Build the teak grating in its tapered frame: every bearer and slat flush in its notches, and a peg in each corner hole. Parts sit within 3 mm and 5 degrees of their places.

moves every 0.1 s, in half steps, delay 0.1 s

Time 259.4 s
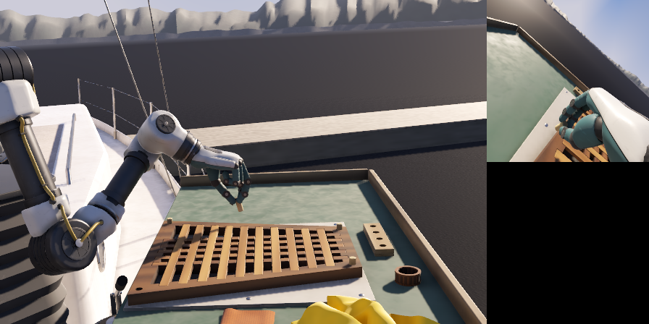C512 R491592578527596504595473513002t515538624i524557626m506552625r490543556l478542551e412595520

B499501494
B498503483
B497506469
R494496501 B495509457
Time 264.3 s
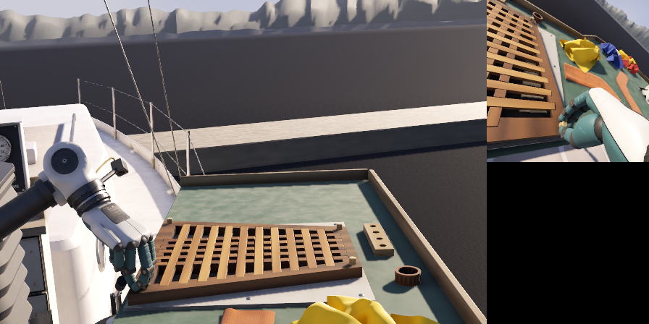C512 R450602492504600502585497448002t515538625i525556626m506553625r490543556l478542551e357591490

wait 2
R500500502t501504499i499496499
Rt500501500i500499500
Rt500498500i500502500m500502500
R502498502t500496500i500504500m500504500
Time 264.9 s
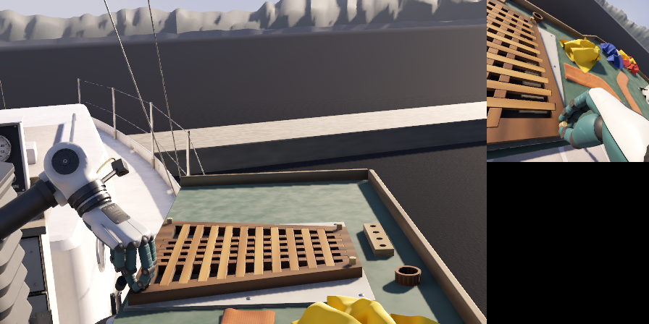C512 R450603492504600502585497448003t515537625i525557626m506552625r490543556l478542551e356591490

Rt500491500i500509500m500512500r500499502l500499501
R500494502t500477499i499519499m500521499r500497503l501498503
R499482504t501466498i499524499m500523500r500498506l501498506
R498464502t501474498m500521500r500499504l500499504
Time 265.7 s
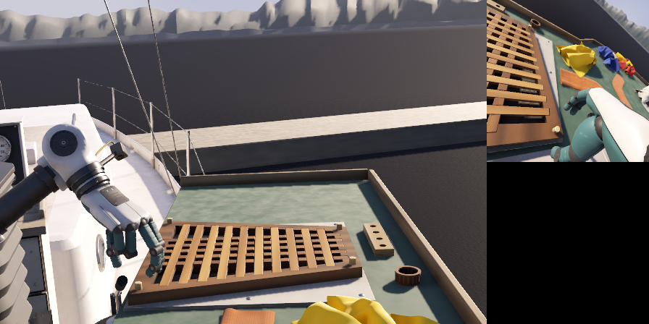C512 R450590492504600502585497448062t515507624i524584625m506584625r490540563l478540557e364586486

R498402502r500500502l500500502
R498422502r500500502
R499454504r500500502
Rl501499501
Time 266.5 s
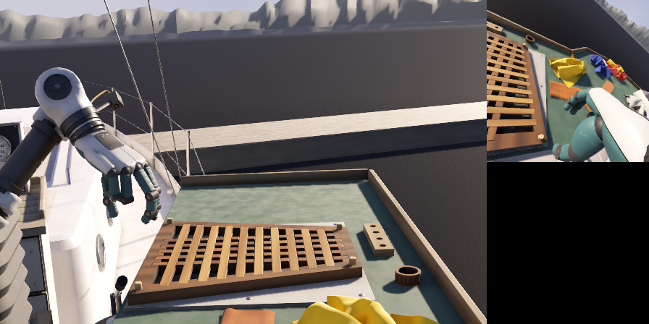C512 R450573492504600502585497448060t514509624i524585625m506584625r490540566l479539560e374581484

hold
hold
hold
hold
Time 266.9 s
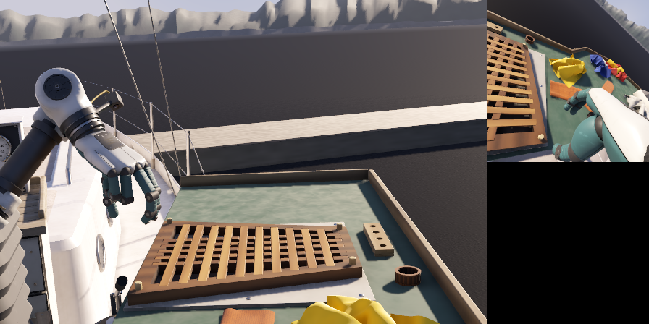C512 R450573492504600502585497448060t514509624i524585625m506584625r490540566l479539560e374581484

hold
hold
hold
hold
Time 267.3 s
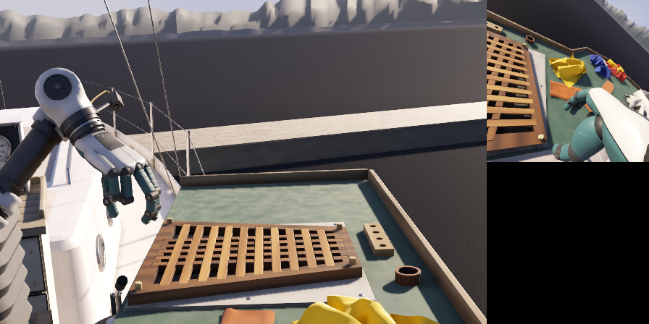C512 R450573492504600502585497448060t514509624i524585625m506584625r490540566l479539560e374581484

done
